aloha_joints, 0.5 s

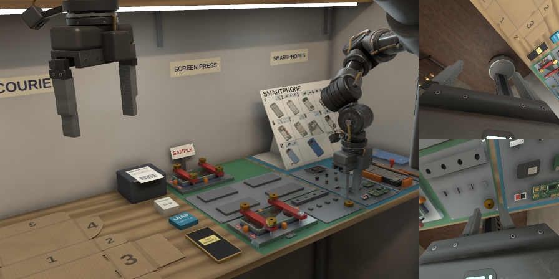R joints 72 56 -116 136 -67 -36 15, 272 -333 902, 0 0 -100, -50 -86 0, 38. L joints 137 38 -133 99 -75 33 141, 516 366 1258, 0 0 -100, 0 -100 0, 110. Torso joints 864. Base. Camera 133 802 1391, 43 -85 -29, -90 -44 -3
[2.395, 0.670, -2.319, 1.725, -1.311, 0.582, 2.462, 1.00, 1.254, 0.981, -2.018, 2.382, -1.164, -0.628, 0.266, 0.35, 0.864, 0.000, 0.000, 0.000]

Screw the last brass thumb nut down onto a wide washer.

[2.396, 0.670, -2.319, 1.725, -1.311, 0.582, 2.463, 1.00, 1.182, 0.981, -2.008, 2.305, -1.095, -0.657, 0.169, 0.35, 0.864, 0.000, 0.000, 0.000]
